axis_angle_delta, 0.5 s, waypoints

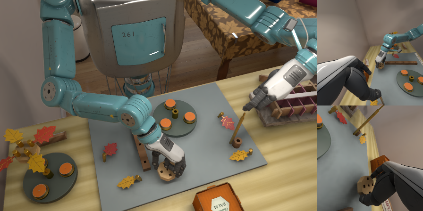R 612 -43 54, 20 -16 -97, 63 78 0, 32, tips 15 15 124, 15 79 125, 6 44 67. L 572 196 251, -32 -24 -92, -59 80 -1, 33, tips 15 -13 124, 15 -80 125, 6 -43 74. Base. Camera 874 -144 715, -60 17 -78, 29 96 -1

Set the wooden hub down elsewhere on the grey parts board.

right position: -2.7 5.8 -2.6; rotation: 0.00 0.00 -1.00 5.4; gripper: 1.7; thumb: 0.1 1.6 -0.2; index: 0.1 -1.6 -0.2; middle: 0.0 0.0 -0.4
left position: 2.9 2.5 -11.9; rotation: 0.79 -0.49 0.37 0.6; thumb: 0.0 0.0 0.0; index: 0.0 0.0 0.0; middle: 0.0 0.0 0.0
base: 0.0 0.0 0.0
